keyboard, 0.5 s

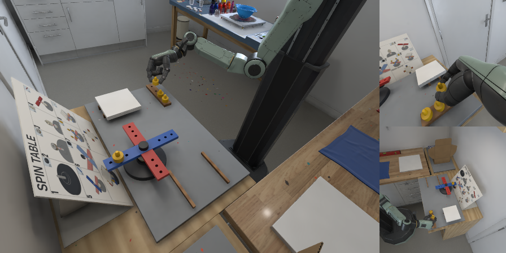R -108 501 783, -11 63 -77, -99 0 14, 14, tips 19 32 148, 20 77 150, 9 53 80, -13 49 72. Base. Camera 606, 8 71 70, 99 -11 0

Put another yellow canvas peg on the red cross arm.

> d14 r44 s100 e4 x13 middle 0 1 -2 ring 0 0 -2
